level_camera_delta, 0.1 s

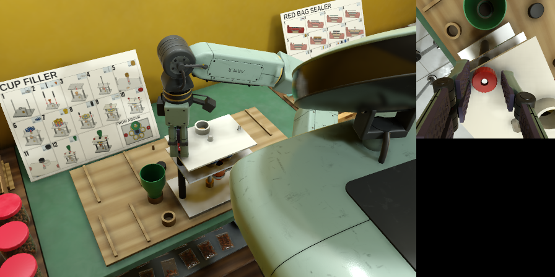R -60 639 683, 0 100 0, 3 0 100, 35. Base. Camera 864, 1 67 74, 100 -2 0

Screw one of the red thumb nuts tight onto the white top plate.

R500500500500500500485
